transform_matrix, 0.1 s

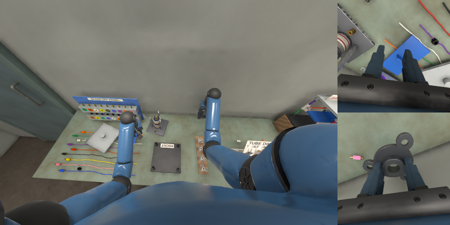R 548 -366 163, 11 0 -99, 44 90 5, 41. L 481 134 143, 9 -1 -100, -28 96 -4, 36. Base. Camera 103 -14 856, 58 -11 -81, -19 -98 0
right matrix: -0.893 0.435 0.112 0.548 0.438 0.899 -0.003 -0.366 -0.102 0.047 -0.994 0.163; gripper: 0.041
left matrix: -0.956 -0.281 0.089 0.481 -0.283 0.959 -0.014 0.134 -0.081 -0.038 -0.996 0.143; gripper: 0.036
base: 0.000 0.000 0.000

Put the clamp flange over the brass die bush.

right matrix: -0.962 0.241 0.128 0.561 0.248 0.968 0.041 -0.313 -0.114 0.071 -0.991 0.179; gripper: 0.029
left matrix: -0.956 -0.281 0.089 0.481 -0.283 0.959 -0.015 0.134 -0.082 -0.039 -0.996 0.143
